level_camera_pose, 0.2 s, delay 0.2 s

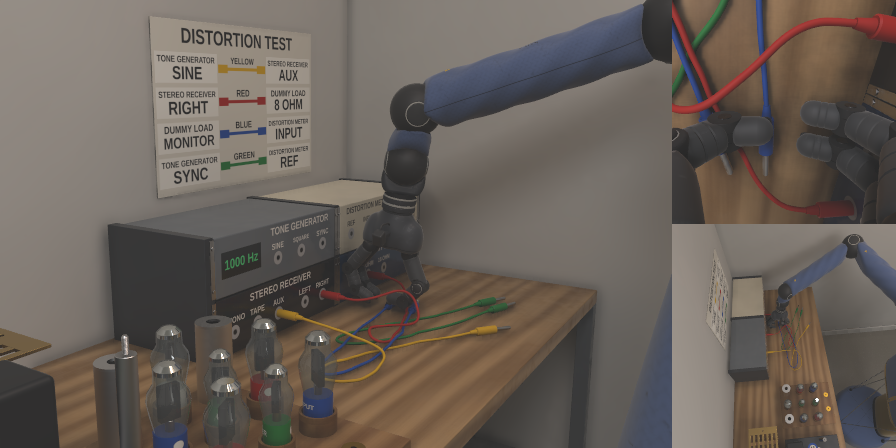R 85 391 1247, -15 99 8, -86 -17 48, 20, tips 0 -20 154, 15 22 160, -15 22 160. Base. Camera 403, 0 19 98, 100 0 0
R521598562485599508414483548020t500500500i500500500m500500500 B500500500

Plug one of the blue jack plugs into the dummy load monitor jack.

R523598562485598508414483548011t500502505i500492500m500492500
